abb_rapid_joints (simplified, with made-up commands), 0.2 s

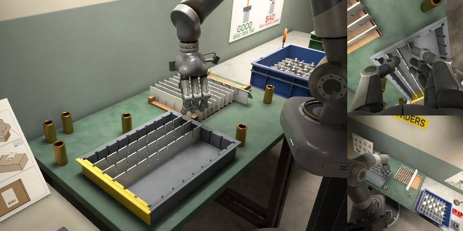R joints 29 14 8 123 -12 58 -152, 437 -128 987, -7 12 -99, -39 91 13, 24, tips 0 -25 176, 30 23 178, 0 23 178, -30 22 178. Torso joints 768. Base. Camera 433 822 1501, 5 -86 -51, -100 -7 2
MoveAbsJ [29.2,13.8,7.9,123.2,-11.6,57.6,-152.4], v10, fine, tool0;
g_MoveTo 24.1;
Set_thumb [0.0,-24.9,175.7];
Set_index [30.3,22.6,177.9];
Set_middle [0.0,22.6,178.2];
Set_ring [-30.3,22.3,178.1];
Set_torso [768.1];
Set_base [0.0,0.0,0.0];

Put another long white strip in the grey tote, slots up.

MoveAbsJ [33.7,14.7,4.4,121.7,-10.7,58.1,-152.7], v300, fine, tool0;
g_MoveTo 24.2;
Set_thumb [0.0,-25.1,175.7];
Set_index [30.3,22.1,177.8];
Set_middle [0.0,22.7,178.2];
Set_ring [-30.3,22.0,178.4];
Set_base [0.1,0.0,0.0];
